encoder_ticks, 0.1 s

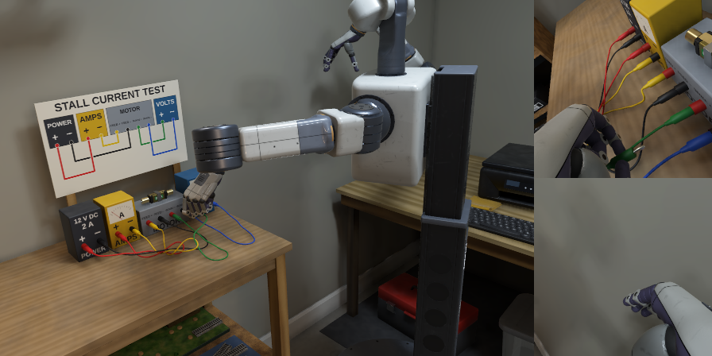R joints -50 82 105 120 99 -106 23, 327 -446 371, 0 0 -100, 100 0 0, 96, tips 15 -12 123, 21 106 124, 4 106 125, -13 107 122, -28 104 102. L joints 94 51 -107 116 61 -96 139, 509 278 63, 6 -11 -99, -33 -94 9, 0, tips 17 -37 104, 19 -56 107, 6 -45 63, -10 -43 56, -22 -42 51. Torso joints 690. Base. Camera -215 1257 614, 43 -83 -35, -90 -44 -6
1482,2986,3245,3410,3175,840,2314,96,15,-12,123,21,106,124,4,106,125,-13,107,122,-28,104,102,3118,2632,828,3367,2737,951,3629,0,17,-37,104,19,-56,107,6,-45,63,-10,-43,56,-22,-42,51,690,0,0,2048

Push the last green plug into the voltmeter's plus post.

1482,2986,3245,3409,3174,840,2313,96,15,-12,123,21,106,124,4,106,125,-13,107,122,-28,104,102,3106,2571,845,3341,2752,930,3659,0,22,-54,95,22,-39,96,6,-44,63,-10,-44,55,-21,-41,52,690,0,0,2048
